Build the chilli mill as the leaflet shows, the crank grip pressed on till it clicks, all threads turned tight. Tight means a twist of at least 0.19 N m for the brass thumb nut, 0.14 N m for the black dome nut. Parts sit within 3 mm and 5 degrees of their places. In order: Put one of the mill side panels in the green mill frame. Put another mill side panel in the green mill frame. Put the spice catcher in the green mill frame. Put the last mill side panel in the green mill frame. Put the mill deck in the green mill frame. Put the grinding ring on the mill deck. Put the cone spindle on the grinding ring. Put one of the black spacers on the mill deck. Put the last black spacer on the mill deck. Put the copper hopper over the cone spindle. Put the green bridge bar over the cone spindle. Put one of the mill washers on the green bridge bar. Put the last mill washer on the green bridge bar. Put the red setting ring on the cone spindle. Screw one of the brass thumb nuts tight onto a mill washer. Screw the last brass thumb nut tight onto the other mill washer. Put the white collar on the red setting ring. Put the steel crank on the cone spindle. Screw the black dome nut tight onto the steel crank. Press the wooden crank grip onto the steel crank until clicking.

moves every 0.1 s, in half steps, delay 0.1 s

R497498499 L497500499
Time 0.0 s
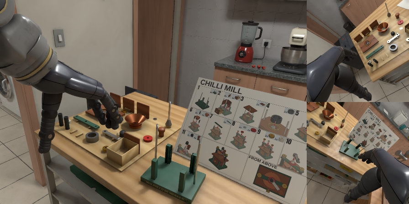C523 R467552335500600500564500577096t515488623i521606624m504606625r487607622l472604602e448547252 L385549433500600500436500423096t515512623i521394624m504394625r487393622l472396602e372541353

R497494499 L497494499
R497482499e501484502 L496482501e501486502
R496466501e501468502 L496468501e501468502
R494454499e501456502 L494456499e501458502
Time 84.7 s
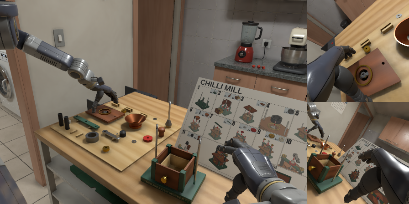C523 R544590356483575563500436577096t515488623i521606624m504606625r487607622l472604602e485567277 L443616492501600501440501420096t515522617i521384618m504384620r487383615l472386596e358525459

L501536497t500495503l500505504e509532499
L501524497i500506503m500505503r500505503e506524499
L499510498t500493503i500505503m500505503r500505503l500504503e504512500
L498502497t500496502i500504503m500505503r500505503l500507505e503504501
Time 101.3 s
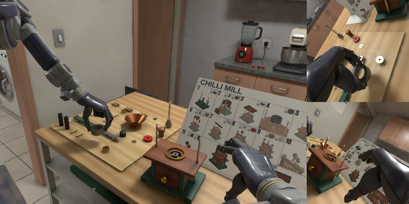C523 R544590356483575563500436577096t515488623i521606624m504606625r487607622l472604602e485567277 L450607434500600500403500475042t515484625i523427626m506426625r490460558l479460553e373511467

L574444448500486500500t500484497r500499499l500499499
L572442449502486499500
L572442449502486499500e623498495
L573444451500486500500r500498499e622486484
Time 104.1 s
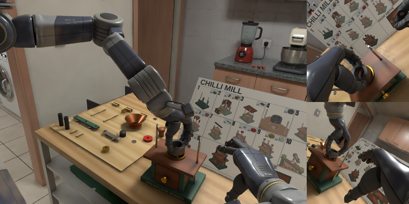C523 R544590355483575563500436576096t515488623i521606624m504606625r487607622l472604602e485568276 L519594390501600501429501430042t515484624i523426626m506426625r490457556l478459551e461520435

L496506500
L496506500
L496506500
L497506499
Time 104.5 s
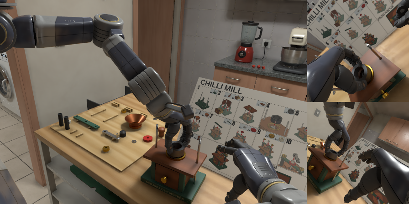C523 R544590355483575563500436576096t515488623i521606624m504606625r487607622l472604602e485568276 L519595390500600500429500430042t515484624i523426626m506426625r490457556l478459551e461521435

L498506501
L498506501
L498504501
hold
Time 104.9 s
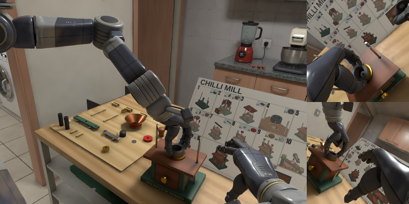C523 R544590355483575563500436576096t515488623i521606624m504606625r487607622l472604602e485568276 L519597390500600500429500430042t515484624i523426626m506426625r490457556l478459551e461522435

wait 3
L497498502
hold
L497498502
hold
hold
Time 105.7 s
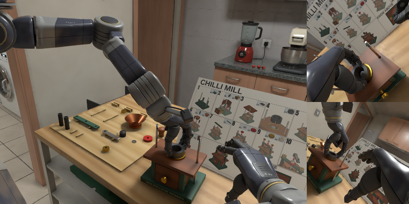C523 R544590355483575563500436576096t515488623i521606624m504606625r487607622l472604602e485568276 L519597390500600500429500430042t516484624i523426626m506426625r490457556l478459551e461522435

L497500502t500492499i500504499m500504499
Lt499500500i500501500m500501500
Lt500501500i500498500m500498500
Lt500502500i500497500m500497500
Lt500503500i500496500m500496500
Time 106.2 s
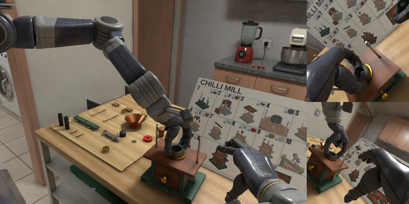C523 R544590355483575563500436576096t515488623i521606624m504606625r487607622l472604602e485568276 L519598390500600500429500430046t515486624i524425626m506425625r490457556l478459551e461522435

Lt500505500i500492500m500493500r500501502l500501501
Lt500504500i500494500r500503503l501503503
Lt500501500r500501505l501502505
Lr500501504
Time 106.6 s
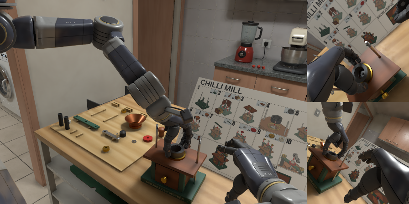C523 R544590355483575563500436576096t515488623i521606624m504606625r487607622l472604602e485568276 L519598390500600500429500430057t515490624i524418626m506418625r490459558l479461553e461523435

hold
Lr500500502l500500502
Lt500499500r500500502
Ll500500502
Lr500500502
Lr500500502l500500502
L497488499
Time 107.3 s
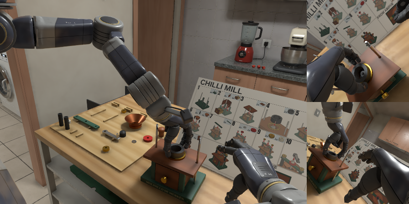C523 R544590355483575563500436576096t515488623i521606624m504606625r487607622l472604602e485568276 L519598390500600500429500430056t515489624i524418626m506418625r490459563l478461558e461523435

L497468499r500500502
L497466502r500501501
L497482502
hold
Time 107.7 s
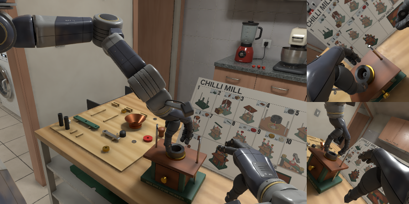C523 R544590355483575563500436576096t515488623i521606624m504606625r487607622l472604602e485568276 L519593390500600500429500430056t515489624i524418626m506418625r490459566l478461559e460520436

hold
hold
Lt500501500i500499500m500501500
Lt499506501i498493501m499510497
Lt499514501i495485501m498530480
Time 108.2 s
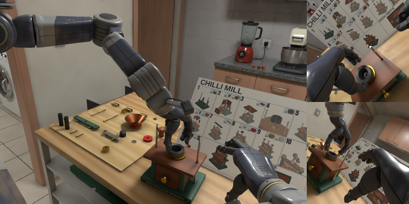C523 R544590355483575563500436576096t515488623i521606624m504606625r487607622l472604602e485568276 L519592390500600500429500430056t515489624i524417626m506418625r490460566l478461559e460520436

Lt500519499i494481498m499535461
Lt501517498i494485497m501525456
Li496493497
Lt500505499m501502488
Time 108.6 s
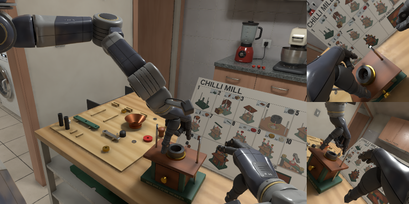C523 R544590355483575563500436576096t515488623i521606624m504606625r487607622l472604602e485568276 L519592390500600500429500430068t515510624i517398625m506455582r490460566l478461559e460520436

Lm501501496
hold
L497482502e500486500
Re503492505 L497452507496502498500e491470512
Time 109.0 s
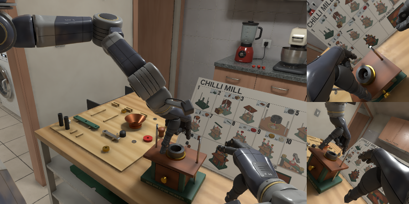C523 R544590355483575563500436576096t515488623i521606624m504606625r487607622l472604602e485568276 L519592390500600500429500430069t515512623i515399625m507457575r490460566l478461559e460520436

L497432518494502494500t500492501i500507500e478466532
L494428536490504492500t500488501i500511500e460468550
L492440559487506490500t500485501e438472571
L489464585484508486500t500487500i500510499e416494585
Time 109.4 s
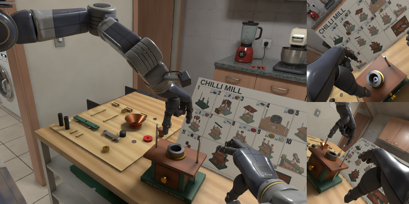C523 R544590355483575564500435576096t515488623i521606624m504606625r487607622l472604602e485567277 L519578395505600494427500431055t515503624i516408626m507457575r490460566l478461559e455513443

L489488601483510484500t500487500i500512500e400508585
L491508607482510485500t500487500i500513500e393522575
L491516607483508487500t500488500i500513500e394530560
Re504496502 L489518605484506486500t500490500i500512500e396530548
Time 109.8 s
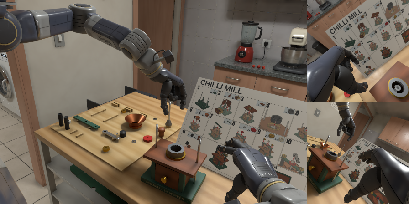C523 R544590356483575563500436577096t515488623i521606624m504606625r487607622l472604602e485568277 L517576417515597481423499437033t515487624i515422625m507457575r490460566l478461559e434514461

L489520605484506486500t500491500i500511500e400532536
L491520607485508488500t500491500i500504500e411528524
L489522605484508489500t500498500e427522515
L491520604484508489500t500497499i500506499m500500499l501500499e441524508
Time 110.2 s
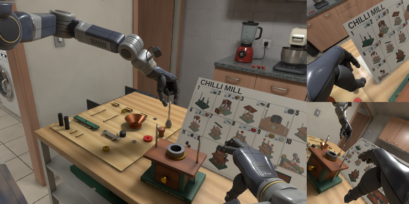C523 R544590356483575563500436576096t515488623i521606624m504606625r487607622l472604602e485567277 L515581440522592468419499441016t515476624i516433625m507457575r490460566l478461559e412520469

L492518606485506488500t500498500i500502500m499500500l501500500e454538502
L493518607485506488500t500497500i500502500e465560496
L495518602485508488500t501492499i501505499m500500498r500499498l500500499e481578488
L493520591485508488500t500499500i499500500m500499500r499500500l500500501e499578484
